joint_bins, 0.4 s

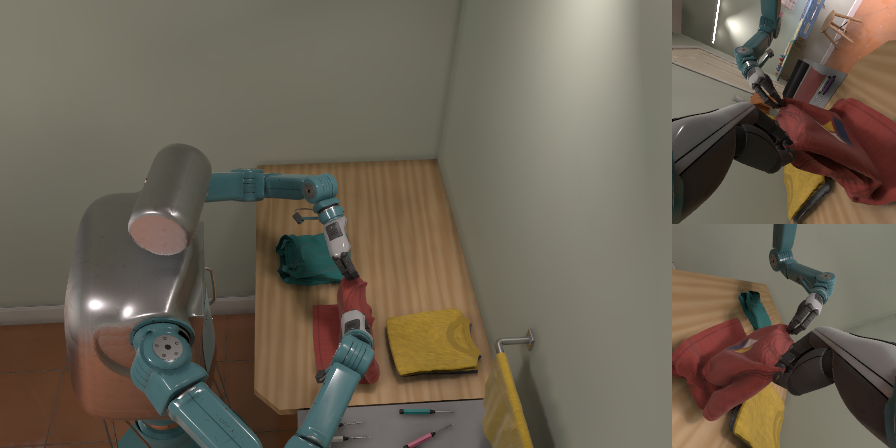R joints 78 55 -69 115 95 -43 -47, 497 -101 952, 38 26 -89, -6 97 25, 0, tips 16 44 123, 21 58 125, 4 54 124. L joints 52 40 -35 116 81 -65 -46, 499 94 952, 39 -26 -88, 3 96 -27, 0, tips 16 -42 123, 20 -58 125, 4 -55 124. Torso joints 244. Base. Camera 290 -988 2220, 11 70 -71, 99 -14 2

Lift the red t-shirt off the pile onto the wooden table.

116 138 116 159 79 137 157 0 128 128 128 128 128 128 128 128 128 104 140 121 158 101 138 138 0 128 128 128 128 128 128 128 128 128 128 128 128 128
